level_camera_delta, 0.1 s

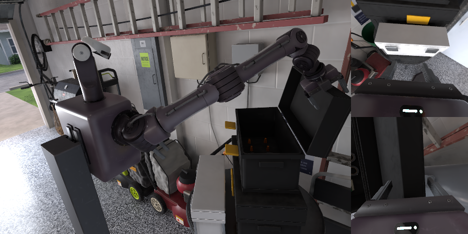R 539 334 811, 58 81 14, 82 -56 -15, 96. L -136 633 1045, 63 77 -14, -22 0 -97, 68. Camera 1749, -5 38 92, 99 12 0

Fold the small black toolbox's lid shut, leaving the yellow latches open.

R501503501500500500500 L501500501500500500500
